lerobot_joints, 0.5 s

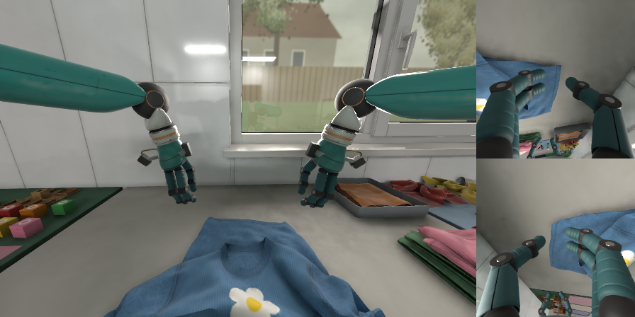R joints 71 51 -57 83 81 -74 -137, 565 -171 889, 16 24 -96, -99 1 -16, 30, tips 0 -24 145, 12 23 146, -12 23 146. L joints 83 47 -74 76 89 -66 -135, 585 127 887, 16 -23 -96, 99 1 16, 30, tips 0 24 145, 12 -23 147, -12 -23 146. Torso joints 479. Base. Head 0 15. Camera 202 0 1083, 97 0 -26, 0 -100 0
{"right_j1.pos": 71.0, "right_j2.pos": 51.3, "right_j3.pos": -57.5, "right_j4.pos": 83.3, "right_j5.pos": 81.5, "right_j6.pos": -73.9, "right_j7.pos": -137.1, "right_grip.pos": 24, "right_thumb_x.pos": 0.0, "right_thumb_y.pos": -23.9, "right_thumb_z.pos": 145.2, "right_index_x.pos": 11.5, "right_index_y.pos": 22.8, "right_index_z.pos": 146.5, "right_middle_x.pos": -11.5, "right_middle_y.pos": 22.9, "right_middle_z.pos": 146.5, "left_j1.pos": 82.9, "left_j2.pos": 46.6, "left_j3.pos": -74.0, "left_j4.pos": 76.0, "left_j5.pos": 89.1, "left_j6.pos": -65.9, "left_j7.pos": -135.2, "left_grip.pos": 23, "left_thumb_x.pos": 0.0, "left_thumb_y.pos": 23.5, "left_thumb_z.pos": 144.9, "left_index_x.pos": 11.5, "left_index_y.pos": -23.0, "left_index_z.pos": 146.6, "left_middle_x.pos": -11.5, "left_middle_y.pos": -23.3, "left_middle_z.pos": 145.9, "t1.pos": 479.4, "forward.pos": 0.0, "left.pos": 0.0, "turn_left.pos": 0.0, "pan.pos": 0.0, "tilt.pos": 15.0}

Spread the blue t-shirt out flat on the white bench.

{"right_j1.pos": 72.9, "right_j2.pos": 47.0, "right_j3.pos": -57.6, "right_j4.pos": 73.1, "right_j5.pos": 83.1, "right_j6.pos": -74.6, "right_j7.pos": -143.0, "right_grip.pos": 24, "right_thumb_x.pos": 0.0, "right_thumb_y.pos": -24.6, "right_thumb_z.pos": 145.5, "right_index_x.pos": 11.5, "right_index_y.pos": 23.5, "right_index_z.pos": 146.8, "right_middle_x.pos": -11.5, "right_middle_y.pos": 22.6, "right_middle_z.pos": 146.3, "left_j1.pos": 83.6, "left_j2.pos": 40.4, "left_j3.pos": -72.7, "left_j4.pos": 63.1, "left_j5.pos": 92.1, "left_j6.pos": -67.9, "left_j7.pos": -143.7, "left_grip.pos": 25, "left_thumb_x.pos": 0.0, "left_thumb_y.pos": 24.8, "left_thumb_z.pos": 145.1, "left_index_x.pos": 11.5, "left_index_y.pos": -23.4, "left_index_z.pos": 147.3, "left_middle_x.pos": -11.5, "left_middle_y.pos": -23.2, "left_middle_z.pos": 146.9, "t1.pos": 479.4, "forward.pos": 0.0, "left.pos": 0.0, "turn_left.pos": 0.0, "pan.pos": 0.1, "tilt.pos": 15.0}
